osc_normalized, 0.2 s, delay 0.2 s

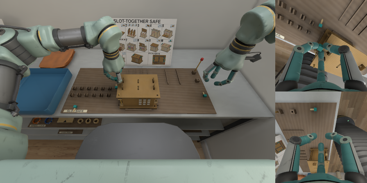R 423 -336 197, 0 0 -100, -86 51 0, 28, tips 0 -22 147, 19 11 147, -19 11 146. L 473 106 148, 8 4 -100, 86 -50 5, 15, tips 0 15 146, 14 -8 145, -14 -8 145. Base. Head 0 54. Camera 99 -1 561, 58 0 -82, 0 -100 0

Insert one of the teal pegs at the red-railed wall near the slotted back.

[0.000, -0.002, -0.001, 0.000, 0.000, 0.000, 0.61, 0.000, 0.000, 0.000, 0.000, 0.000, 0.000, 0.000, 0.000, 0.000, -0.005, -0.007, -0.014, 0.015, 0.001, -0.001, 0.99, 0.000, 0.000, 0.000, 0.000, 0.000, 0.000, 0.000, 0.000, 0.000, 0.000, 0.000, 0.000, 0.000, 0.000]
